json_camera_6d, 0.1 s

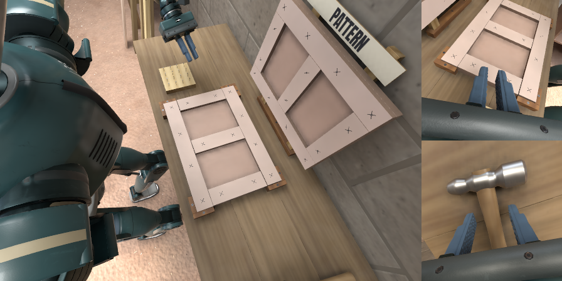R 147 409 501, -19 46 87, -22 -88 42, 48. L -62 -277 663, 44 86 25, -82 50 -28, 13. Base. Camera 646, 5 -43 -90
{"right": {"position": [0.147, 0.409, 0.501], "rotation": [-0.956, 0.109, -0.272, -0.219, -0.883, 0.415], "gripper": 0.048}, "left": {"position": [-0.062, -0.277, 0.663], "rotation": [0.361, 0.082, -0.929, -0.822, 0.499, -0.275], "gripper": 0.013}, "base": [0.000, 0.000, 0.000]}

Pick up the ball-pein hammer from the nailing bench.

{"right": {"position": [0.145, 0.415, 0.511], "rotation": [-0.959, 0.113, -0.262, -0.217, -0.885, 0.412], "gripper": 0.048}, "left": {"position": [-0.062, -0.277, 0.663], "rotation": [0.361, 0.082, -0.929, -0.822, 0.499, -0.276], "gripper": 0.013}, "base": [0.000, 0.000, 0.000]}
